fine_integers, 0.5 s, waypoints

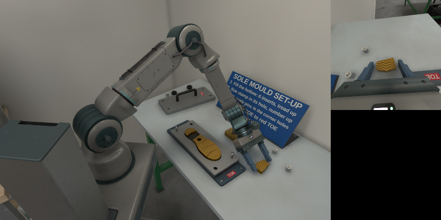R 227 -520 24, -56 -50 -66, -66 75 0, 70. Base. Camera -366 -315 711, 78 20 -59, 18 -98 -9
22704,-52027,2405,8192,-21682,3757,6996,0,0,0

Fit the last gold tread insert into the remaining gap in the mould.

22724,-52040,2485,8202,-21639,3726,4872,-11,0,-1
